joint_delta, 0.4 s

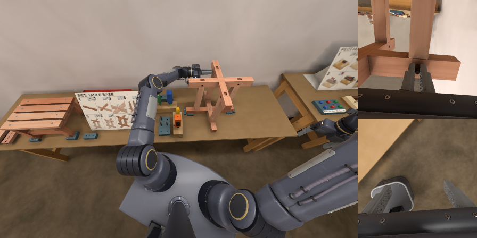R joints 4 36 -40 73 7 66 -26, 483 -485 311, 0 0 -100, -21 -98 0, 98. L joints 18 78 20 36 60 64 64, 762 106 319, 43 -90 0, 90 43 1, 9. Torso joints 579. Base. Camera 36 26 857, 47 20 -86, 40 -92 0

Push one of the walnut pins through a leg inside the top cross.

L497504499490499502506491 B500500500
